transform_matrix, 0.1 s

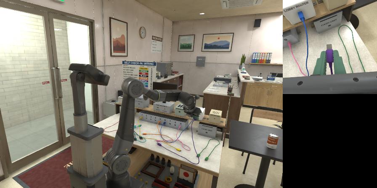R 557 -320 221, 62 -21 -76, -32 -95 0, 14. Base. Camera -555 -516 656, 83 50 -24, 51 -86 2
matrix: 0.718 -0.319 0.619 0.557 -0.244 -0.948 -0.205 -0.320 0.652 -0.004 -0.758 0.221; gripper: 0.014
base: 0.000 0.000 0.000

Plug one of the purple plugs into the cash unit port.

matrix: 0.742 -0.221 0.633 0.584 -0.170 -0.975 -0.141 -0.341 0.648 -0.003 -0.762 0.178; gripper: 0.000
